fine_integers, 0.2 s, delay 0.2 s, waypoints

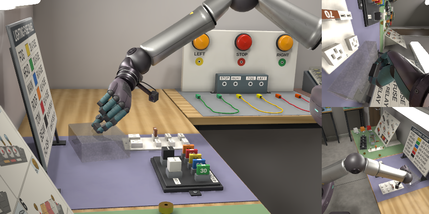R 721 245 914, 63 38 -68, -51 86 1, 26, tips 15 18 124, 15 75 125, 6 43 71, -10 40 63, -21 39 56. Camera 407 1306 1231, 14 -96 -23, -99 -15 3
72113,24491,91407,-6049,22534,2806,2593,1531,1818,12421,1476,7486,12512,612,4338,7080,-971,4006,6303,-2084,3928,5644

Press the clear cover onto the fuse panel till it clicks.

69831,26159,98407,-6046,22520,2831,1118,1569,3135,12225,1637,6200,12325,612,4341,6672,-968,4007,5905,-2075,3966,5366
